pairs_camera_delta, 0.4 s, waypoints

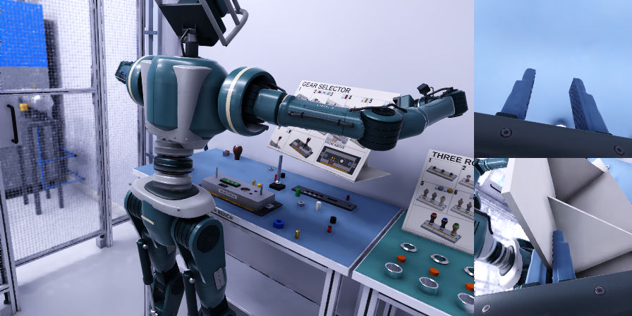R 428 -122 1035, -71 11 70, 68 39 62, 3. L -166 -55 1600, 17 85 50, 70 26 -67, 40. Base. Camera 540, 8 -95 -30

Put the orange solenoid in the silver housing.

R: position x=+0 y=-1 z=+0 rotation rx=+0.7 ry=-0.1 rz=+0.6 grip=-3 | L: position x=+82 y=-18 z=+121 rotation rx=+0.7 ry=-15.0 rz=-4.4
